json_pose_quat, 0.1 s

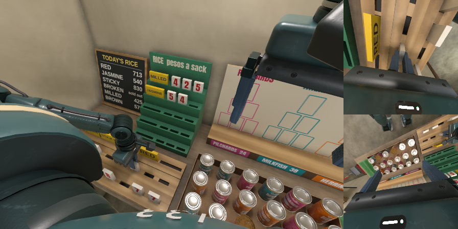R 288 3 471, 0 0 -100, 0 100 0, 110. L 279 352 65, 0 0 -100, -99 -17 0, 11. Base. Head 34 43. Camera 98 47 624, 60 41 -68, 56 -83 0
{"right": {"position": [0.288, 0.003, 0.471], "rotation": [0.000, 0.000, -1.000, 0.000], "gripper": 0.110}, "left": {"position": [0.279, 0.352, 0.065], "rotation": [0.001, 0.765, -0.644, -0.001], "gripper": 0.011}, "base": [0.000, 0.000, 0.000], "head": [0.599, 0.749]}

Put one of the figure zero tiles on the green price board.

{"left": {"position": [0.279, 0.352, 0.075], "rotation": [0.000, 0.765, -0.645, -0.001], "gripper": 0.006}, "head": [0.598, 0.748]}
